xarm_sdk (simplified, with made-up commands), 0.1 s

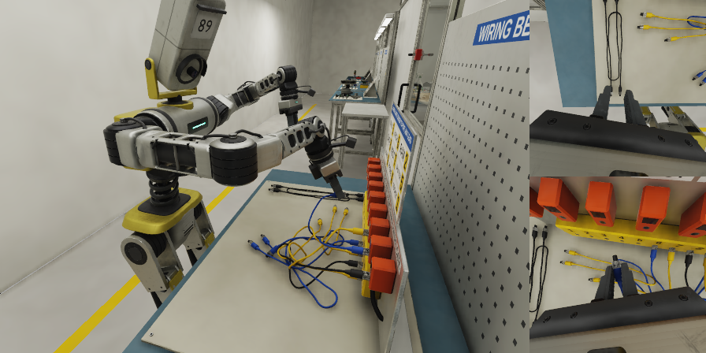R 532 28 166, 43 16 -89, 36 -93 0, 14. L 331 340 261, 19 -4 -98, -21 -98 0, 24. Base. Camera 553 -764 530, -27 88 -38, 95 30 0
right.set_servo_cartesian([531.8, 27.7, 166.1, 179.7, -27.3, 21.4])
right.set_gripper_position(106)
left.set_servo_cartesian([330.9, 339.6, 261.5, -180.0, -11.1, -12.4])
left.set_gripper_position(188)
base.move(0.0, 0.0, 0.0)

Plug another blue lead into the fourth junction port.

right.set_servo_cartesian([545.4, 36.9, 144.0, 180.2, -28.2, 4.2])
right.set_gripper_position(0)
left.set_servo_cartesian([330.9, 339.6, 261.4, -180.0, -11.1, -12.4])
